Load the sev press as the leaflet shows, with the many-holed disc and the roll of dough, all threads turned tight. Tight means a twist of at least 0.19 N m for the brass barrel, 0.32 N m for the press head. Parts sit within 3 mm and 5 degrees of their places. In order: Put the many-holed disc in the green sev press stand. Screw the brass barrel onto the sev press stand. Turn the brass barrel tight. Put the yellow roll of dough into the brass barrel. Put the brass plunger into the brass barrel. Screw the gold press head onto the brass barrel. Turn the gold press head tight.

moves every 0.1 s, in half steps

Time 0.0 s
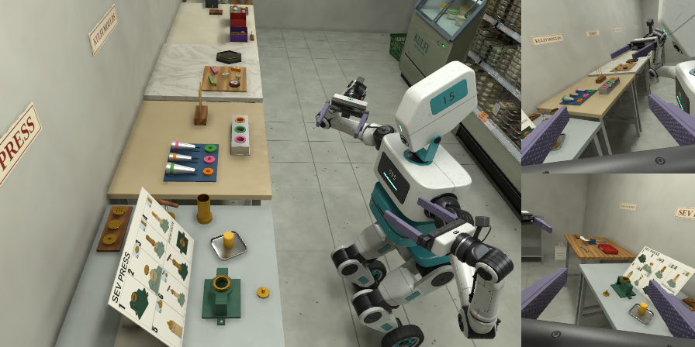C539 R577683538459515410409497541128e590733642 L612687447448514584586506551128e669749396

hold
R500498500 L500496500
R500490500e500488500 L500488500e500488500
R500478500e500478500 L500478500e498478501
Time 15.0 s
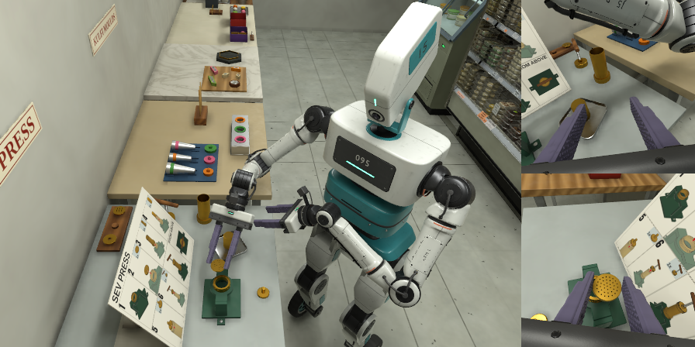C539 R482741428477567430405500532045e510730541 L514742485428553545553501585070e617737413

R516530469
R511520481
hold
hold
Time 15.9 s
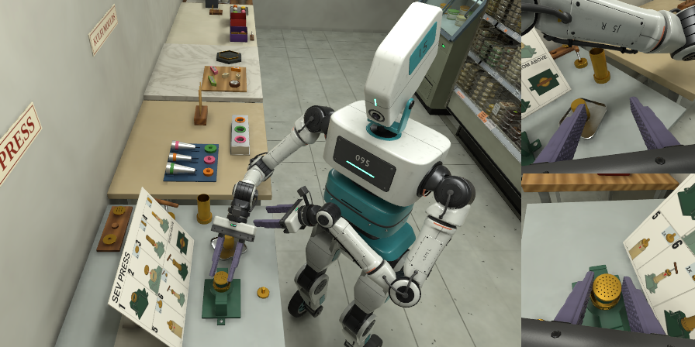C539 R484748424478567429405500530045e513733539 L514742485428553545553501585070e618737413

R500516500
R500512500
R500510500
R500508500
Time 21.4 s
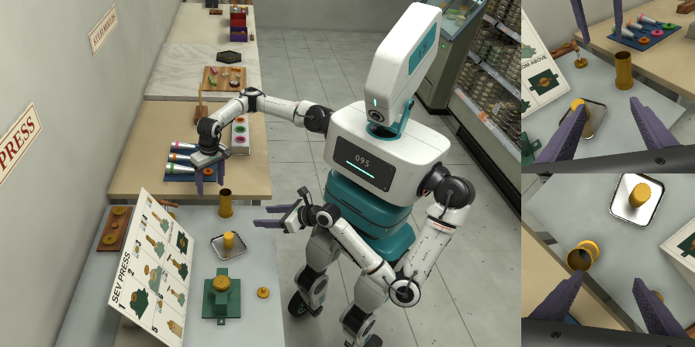C539 R467740516500600500427500432080e502680584 L514742485428553545553501585070e617737413

R561516525
R548524521
R533522515
R516514507
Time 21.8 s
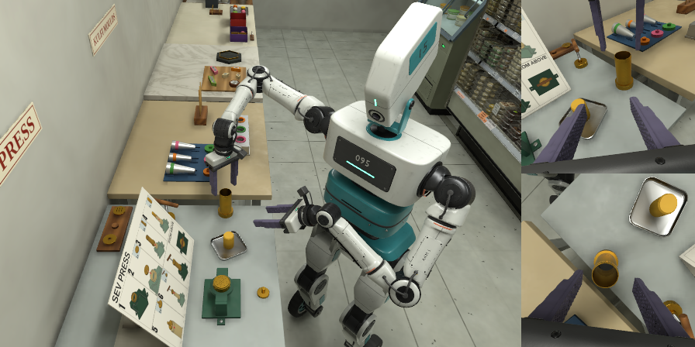C539 R480744522500600500427500432080e507663590 L514742485428553545553501585070e617737413

hold
hold
hold
R499526498500500500480
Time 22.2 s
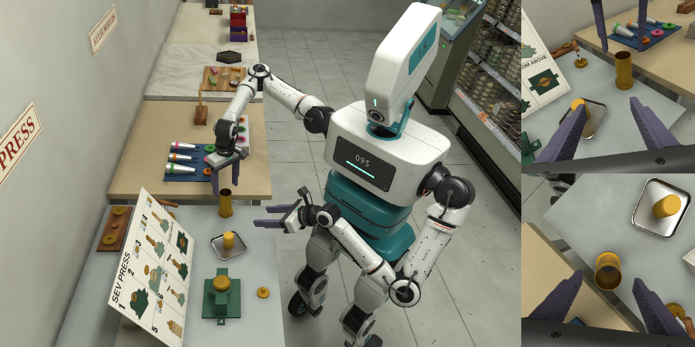C539 R480745522500600500427500432080e507662590 L514742485428553545553501585070e617737413

R499550498
R498554501
R498548501
R500536500
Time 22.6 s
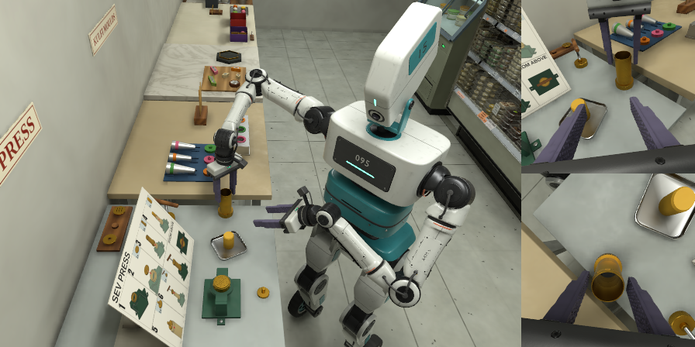C539 R480755522500600500427500432060e506667589 L514742485428553545553501585070e617737413

R500524500
R500512500
R500504500
hold
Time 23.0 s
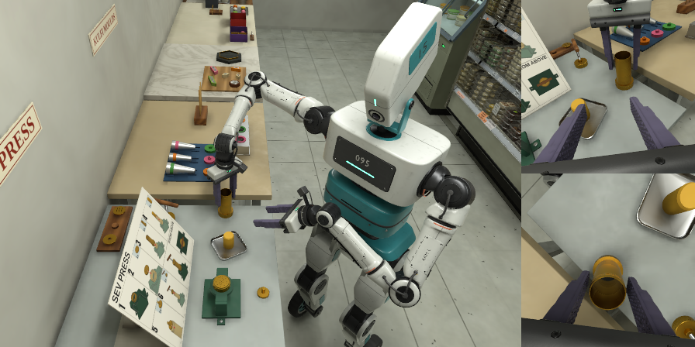C539 R480759522500600500427500432060e505669589 L514742485428553545553501585070e617737413

hold
R500500500500500500460
R500500500500500500460
R500500500500500500460
hold
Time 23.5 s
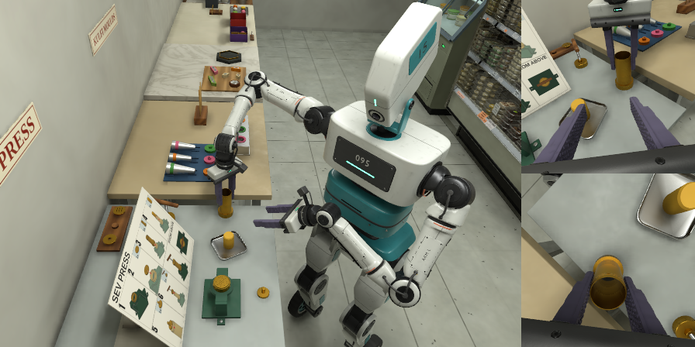C539 R480759522500600500427500432047e505669589 L514742485428553545553501585070e617737413

R500500500500500500490
R500498500500500500490
R500496500500500500490
R500486497500498500500
R499472496500496500500
R500458487500492500500
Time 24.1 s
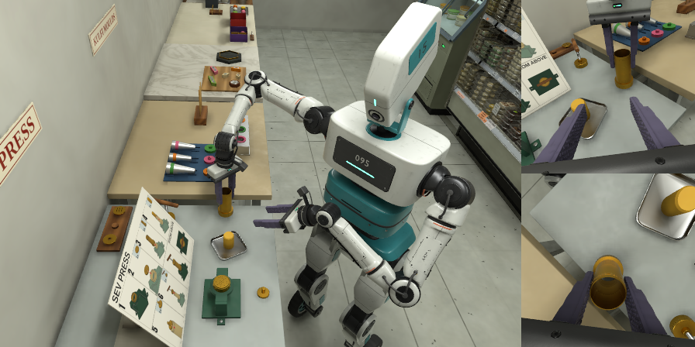C539 R480757521500600500428500431047e505668589 L514742485428553545553501585070e617737413

R503446472500488500500
R501442448500482500500
R502446429500478500500
R502454416500476500500e458612419
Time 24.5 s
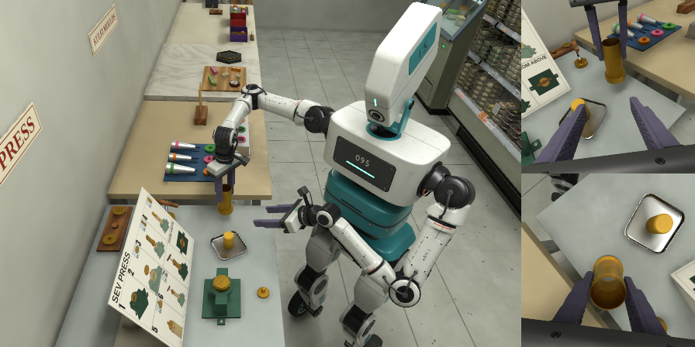C539 R481745511500600500437501422047e501684583 L514742485428553545553501585070e617737413

R503458408498476501500e453568404
R505462404498476501500e452528400
R505466401498476501500e456504404
R504470399499476498500e461488403
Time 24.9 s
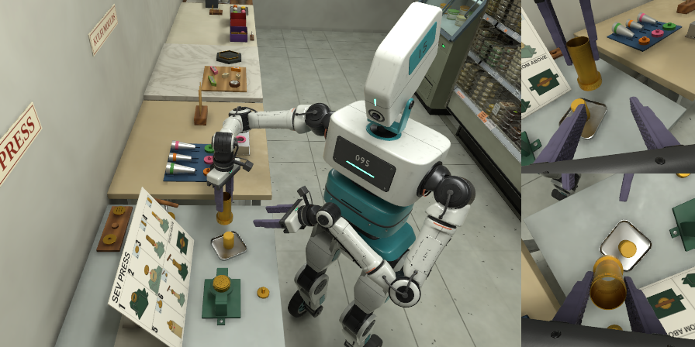C539 R482737490500600501453501412047e491693560 L514742485428553545553501585070e618737413

R502472401499476498500e467476408
R502476401498476501500e472462412
R504478399497476503500e479456417
R505480398497476500500e486452416
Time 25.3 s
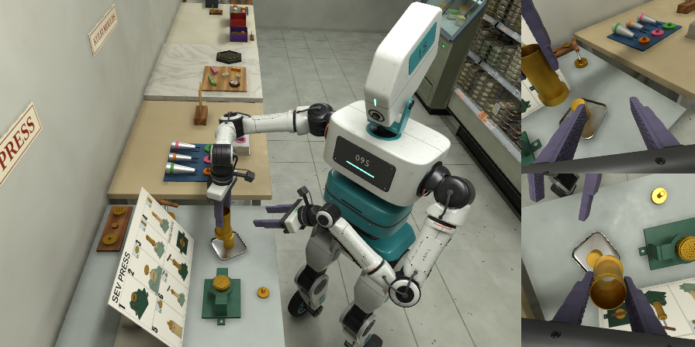C539 R482732468500600501471501404047e485686539 L514742485428553545553501585070e618737413

R504484399497476500500e492446414
R504486399498476501500e502464411
R504488399498476501500e512480406
R503494405498478501500e518488408
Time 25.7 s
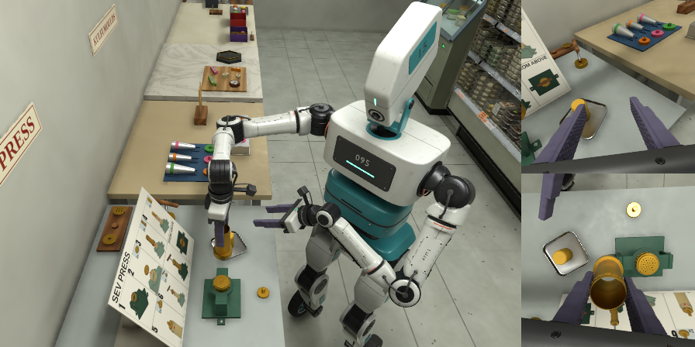C539 R483730445501600501489501401047e485678518 L514742485428553545553501585070e617737413

R503500415498480501500
R503502428497482500500
R502508442497486500500
R500514459498488501500
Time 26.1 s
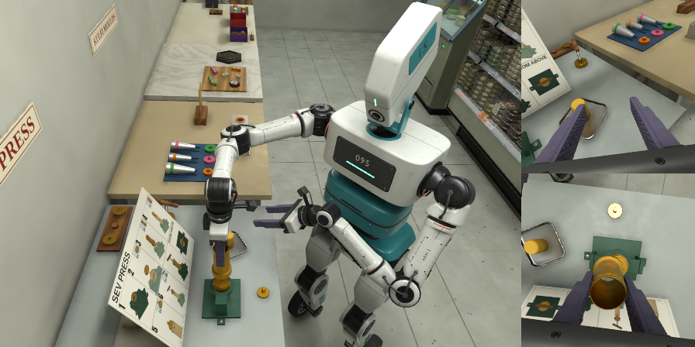C539 R484730431501600501501501400047e490676502 L514742485428553545553501585070e617737413

R503516475498492501500
R501508489
R500500497
hold
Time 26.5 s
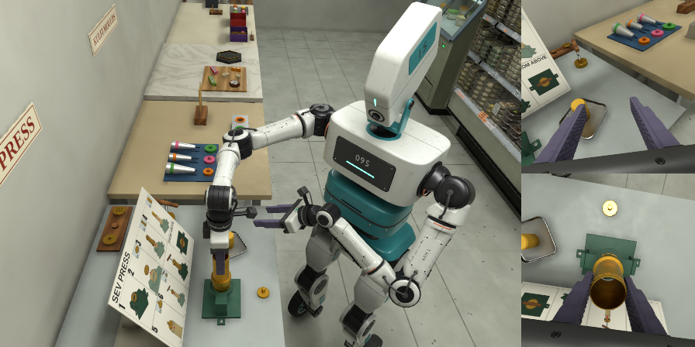C539 R484733426500600500506500400047e492677499 L514742485428553545553501585070e618737413

hold
R501506502
R503514500
R502516499
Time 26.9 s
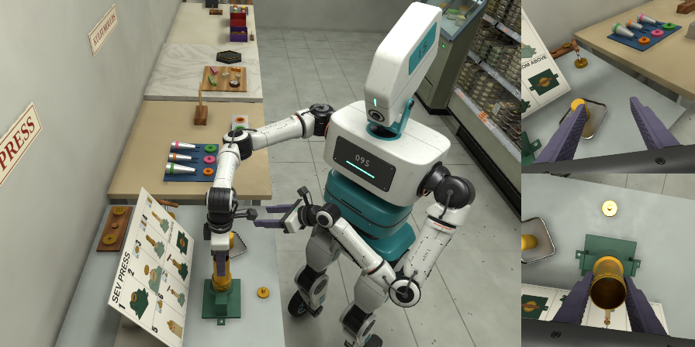C539 R485735426500600500506500400047e492678500 L514742485428553545553501585070e618737413

R500514500
R500510500
R500508500
R500508500
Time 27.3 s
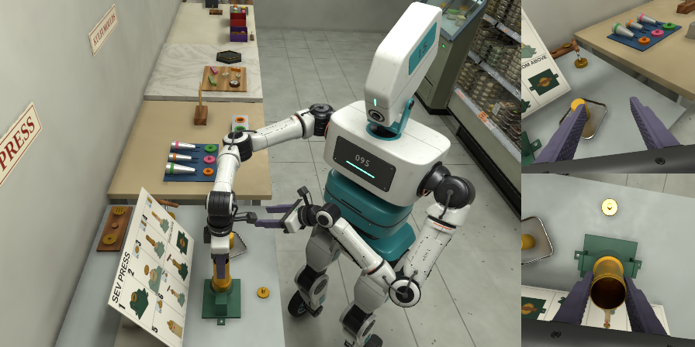C539 R484738426500600500506500400047e492679500 L514742485428553545553501585070e618737413

R501508502
hold
hold
R500502500500546500500
R500502500500592500500
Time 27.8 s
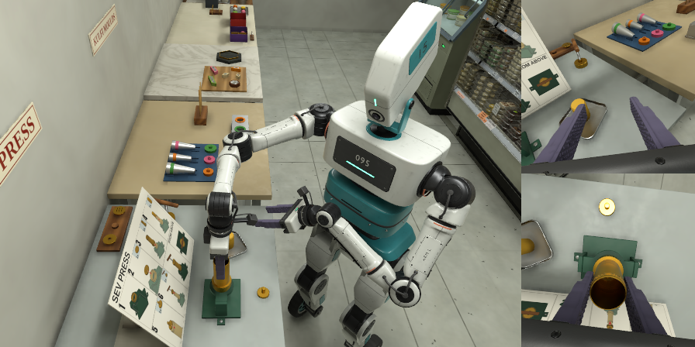C539 R484739426500600500492500400047e492680500 L514742485428553545553501585070e618737413

R500502500500606500500
R501502502500608500500
R500502500500608500500
R500502500500608500500
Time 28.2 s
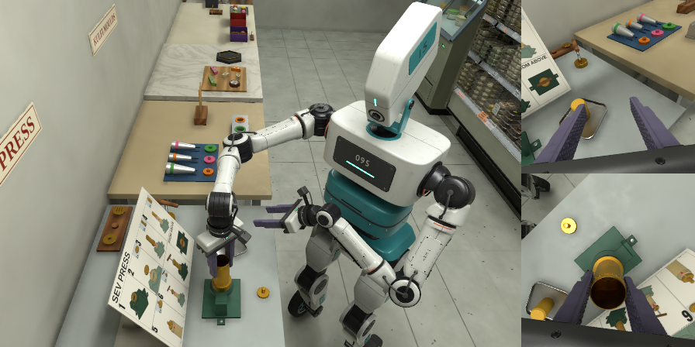C539 R484739426500600500428500431047e492681500 L514742485428553545553501585070e618737413

R500502500500608500500
R502502499500608500500
R502502499500608500500
R500502500500608500500
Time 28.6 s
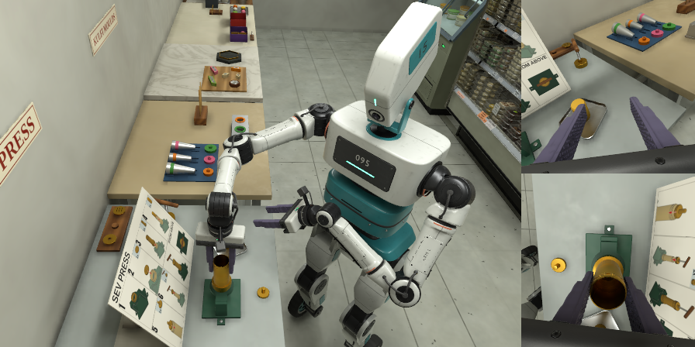C539 R485739426500600500400500506047e492683499 L514742485428553545553501585070e618737413

R500502500500608500500e504518499
R500502500500608500500
R500502500500610500500
R500502500500610500500
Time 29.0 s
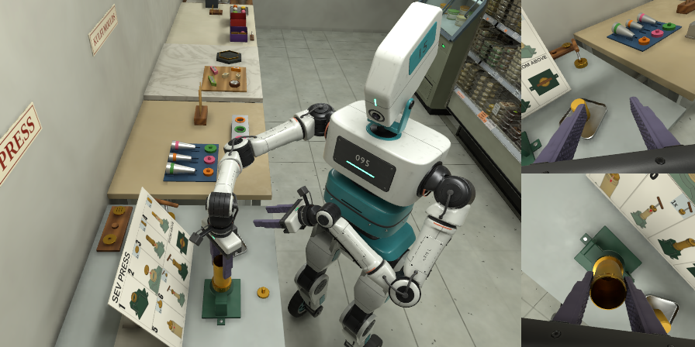C539 R485739426500600500446500584047e493685499 L514742485428553545553501585070e618737413

R500502500500608500500
R500502500500608500500
R500502500500608500500
R500502500500608500500
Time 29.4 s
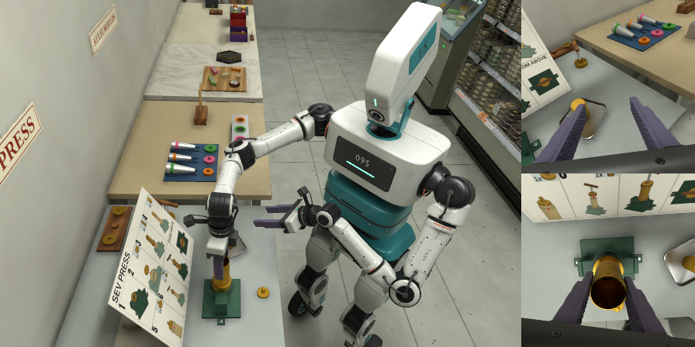C539 R485739426500600500526500597047e494687498 L514742485428553545553501585070e618737413

R500502500500608500500
R500502500500608500500
R500502500500608500500
R500502500500602500500
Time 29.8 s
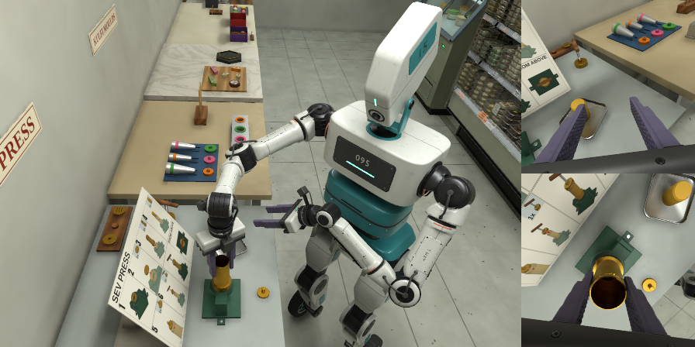C539 R485739425500600500589500546047e495690498 L514742485428553545553501585070e618737413

R500502500500564500500
hold
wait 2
R500504500500500500510
hold
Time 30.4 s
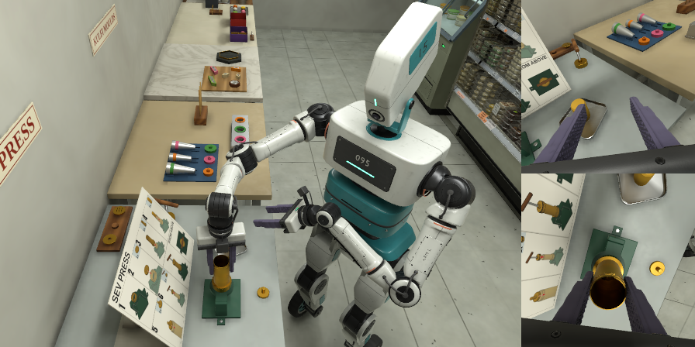C539 R485739425500600500598500519047e495691497 L514742485428553545553501585070e618737413

hold
hold
hold
hold
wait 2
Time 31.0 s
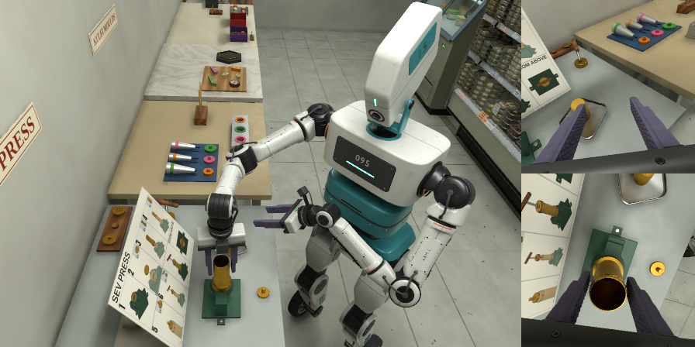C539 R485740426500600500598500519057e495691497 L514742485428553545553501585070e618737413

R500498500500474500500
R500498500500430500500
R500500500500402500500
R500500500500394500500
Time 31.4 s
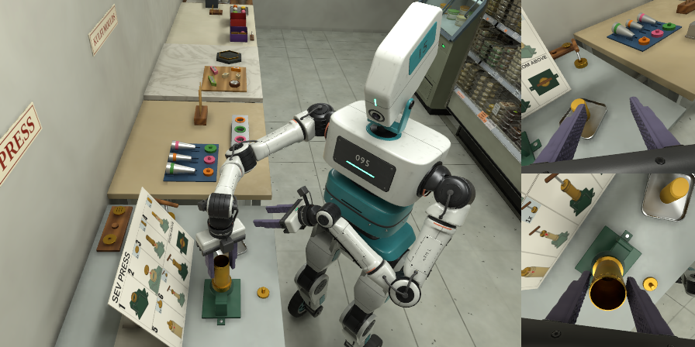C539 R485740426500600500585500552057e495689498 L514742485428553545553501585070e618737413

R500500500500392500500e497494503
R500500500500392500500
R500500500500392500500
R500500500500392500500
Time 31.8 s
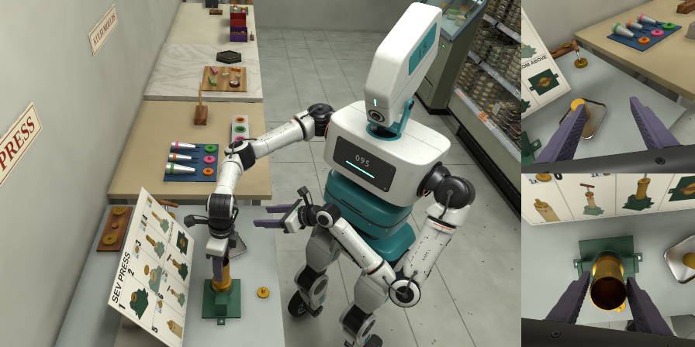C539 R485740426500600500509500600057e494687498 L514742485428553545553501585070e617737413

R500500500500392500500
R500500500499390498500
R500500500499390498500
R500500500500392500500
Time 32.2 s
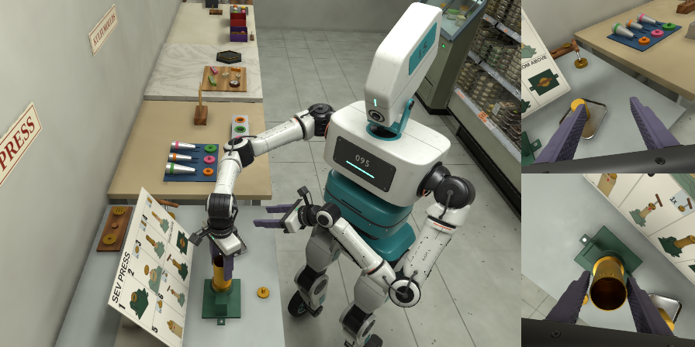C539 R485740426500600500432500573057e493685499 L514742485428553545553501585070e617737413

R500498500498392501500
R500500500500392500500
R498500501500392500500
R500500500500392500500
